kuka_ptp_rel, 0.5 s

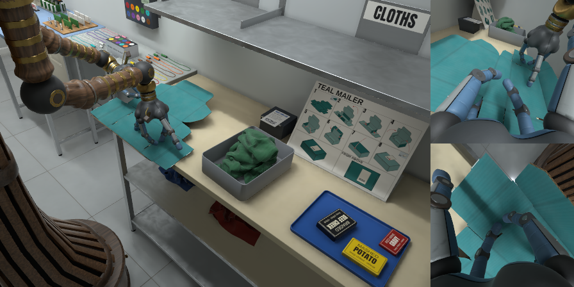R joints -24 -5 9 86 -11 -84 -74, 474 -200 892, 0 -21 -98, -2 98 -21, 195, tips 0 -132 168, 15 0 179, 2 142 160, -15 0 179. L joints -4 16 21 42 67 -87 26, 592 39 968, 11 -96 -27, -49 -28 82, 195, tips 0 150 153, 15 0 179, -1 -95 179, -15 0 179. Torso joints 744. Base. Camera -185 -1101 1733, 59 53 -61, 69 -72 4

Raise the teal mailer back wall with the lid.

R: PTP_REL {A1 0.47, A2 1.64, A3 0.27, A4 -4.18, A5 0.05, A6 2.53, A7 0.51}
R: SET_middle({middle_x -7.6, middle_y -5.0, middle_z 2.5})
R: SET_ring({ring_x -1.0, ring_y 1.8, ring_z 0.1})
L: PTP_REL {A1 1.26, A2 1.32, A3 -0.72, A4 -1.98, A5 -1.45, A6 -2.32, A7 -2.88}
L: GRIP(195.2)
L: SET_middle({middle_x 3.8, middle_y 13.5, middle_z 1.0})
